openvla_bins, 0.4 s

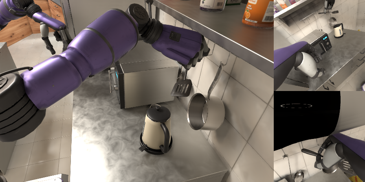R 248 -151 832, 41 32 85, 86 18 -48, 0, tips 28 62 196, 31 98 198, 12 79 110, -17 75 98, -39 73 89. L -505 -263 1177, 4 90 44, -100 5 -2, 46, tips 26 -46 218, 41 -118 220, 11 -118 220, -17 -71 116, -37 -68 104. Camera 829, 0 -81 -59

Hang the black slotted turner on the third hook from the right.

129 131 133 134 143 118 0 128 128 128 128 128 128 128 128 128 128 128 128 128 128 128 128 128 128 128 128 128 69 128 128 128 128 128 128 128 128 128 128 128 128 128 128 128
